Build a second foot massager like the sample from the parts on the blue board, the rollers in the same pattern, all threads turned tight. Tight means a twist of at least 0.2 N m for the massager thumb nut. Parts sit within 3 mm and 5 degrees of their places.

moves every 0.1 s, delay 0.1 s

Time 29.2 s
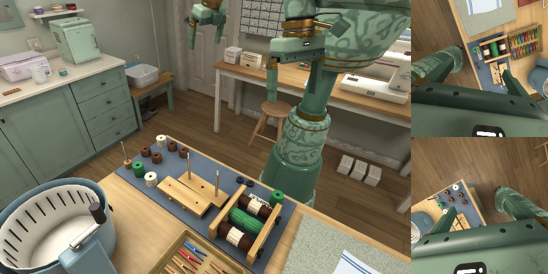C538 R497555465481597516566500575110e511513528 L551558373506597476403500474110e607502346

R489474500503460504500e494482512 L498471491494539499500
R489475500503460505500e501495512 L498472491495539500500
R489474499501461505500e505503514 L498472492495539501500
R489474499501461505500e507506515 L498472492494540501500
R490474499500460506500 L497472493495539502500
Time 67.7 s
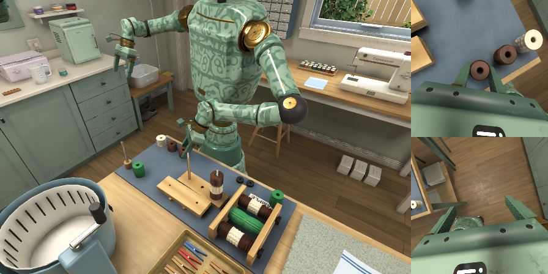C538 R397608520471590468427500568110e413575608 L476653428452587490479500598040e566587404

L507459487500498500500
L511458480500497500500
L514461473500496500500
L516465468500495500500
L518467465500494500500
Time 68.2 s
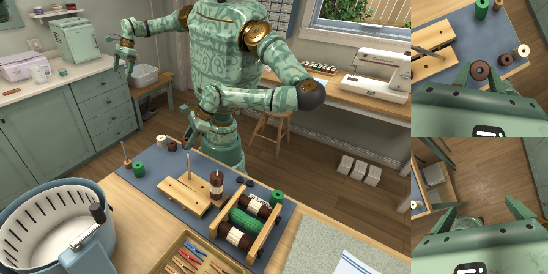C538 R397608520471590468427500568110e413575608 L482632416452587487473500596040e576571402

L519469464500494500500
L519472465500495500500
L517474467500495500500
L513479474500496500500
L509485482500497500500
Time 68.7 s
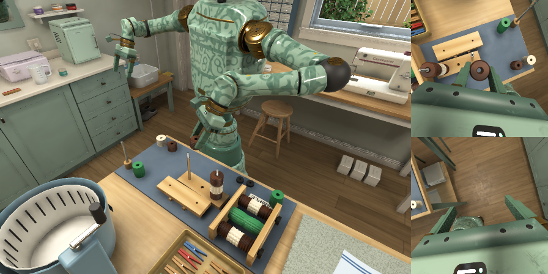C538 R397608520471590468427500568110e413575608 L491617399453587483464499593040e588559406

L505492490
hold
hold
hold
L489501497
L478502493
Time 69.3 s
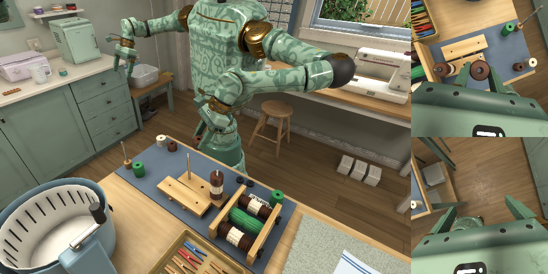C538 R397608520471590468427500568110e413575608 L492615396454587482463500593040e588559406

L477506492
L483509494
L492512497
L498515499
L501516500
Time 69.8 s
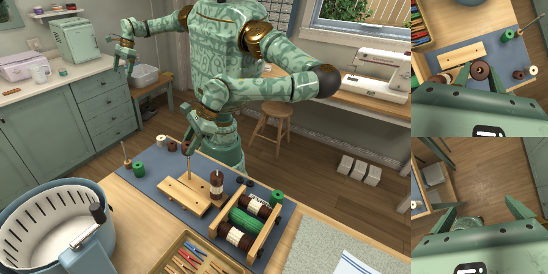C538 R397608520471590468427500568110e413575608 L483620393454587482463500593040e580565403

L501518501
L500523501
L500530500
L500534500
L501535500
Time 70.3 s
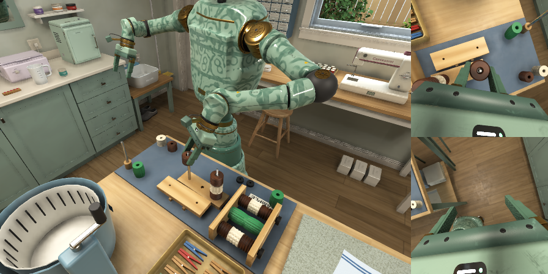C538 R397608520471590468427500568110e413575608 L483633393454587482463500593040e579570403

L501534501
L501532501
L500524500
L500516500
hold
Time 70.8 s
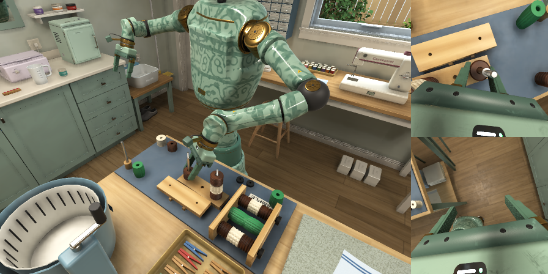C538 R397608520471590468427500568110e413575608 L483650393454587482463500593040e576576403

L501502500
hold
hold
L501500500500500499514
hold
hold
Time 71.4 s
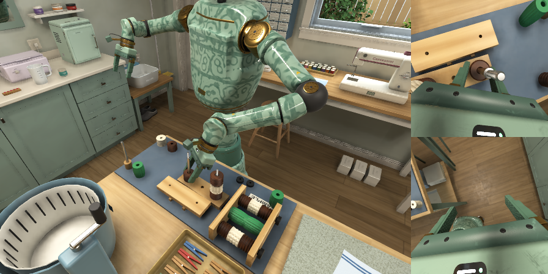C538 R397608520471590468427500568110e413575608 L483651393454587482463500593054e576576403

hold
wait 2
L500481500
L500461500
L500449501
L500446501500500500504
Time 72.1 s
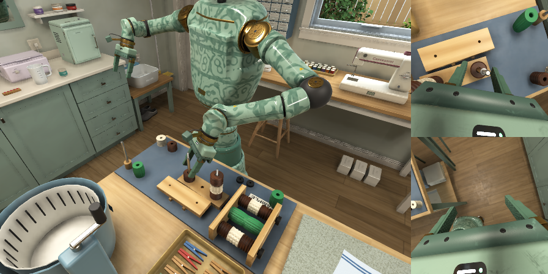C538 R397608520471590468427500568110e413575608 L483637393454587482463500593054e578570403

L499445501
L498448502
L494462510500501500500
L488479519500503500500
L481501530500506500500e480507494
